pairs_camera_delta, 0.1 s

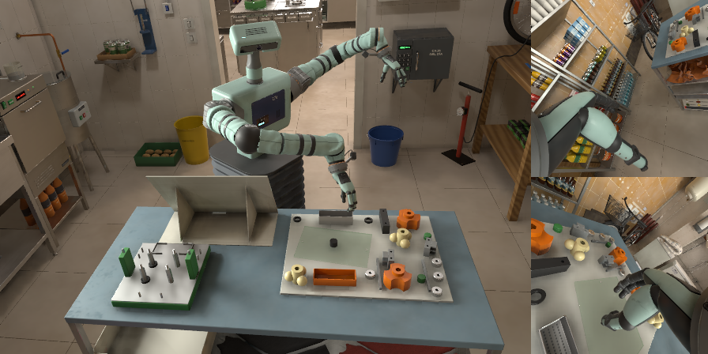R 277 92 1459, 8 85 53, 27 49 -83, 40, tips 12 13 105, 20 66 106, 5 65 105. L 538 -402 1834, 9 85 52, -69 -33 64, 81, tips 13 10 103, 18 -89 104, 3 -89 105. Base. Camera 1003, -9 -85 -53

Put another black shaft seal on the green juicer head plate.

R: position x=+39 y=+2 z=+29 rotation rx=-0.3 ry=-1.8 rz=-1.7 grip=+1 thumb thumb_x=+0 thumb_y=+0 thumb_z=+0 | L: position x=+0 y=+0 z=+0 rotation rx=-0.1 ry=+0.0 rz=+0.0 | base forward=+0 left=+0 turn_left=+0.0
